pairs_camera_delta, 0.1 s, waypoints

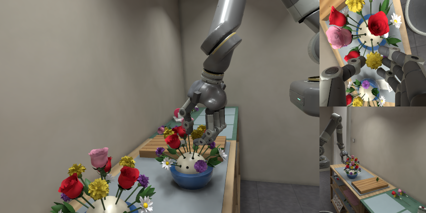R 118 83 699, -15 89 44, 71 41 -58, 37, tips 0 -28 175, 30 21 176, 0 33 179, -30 22 177. Base. Camera 426, -9 -98 -16

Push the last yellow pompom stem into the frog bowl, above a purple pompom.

position x=+1 y=+5 z=+5 grip=-15 thumb thumb_x=+0 thumb_y=+8 thumb_z=-2 index index_x=+0 index_y=+2 index_z=+0 middle middle_x=+0 middle_y=-16 middle_z=-4 ring ring_x=+0 ring_y=+0 ring_z=+0 | base forward=+0 left=+0 turn_left=+0.0
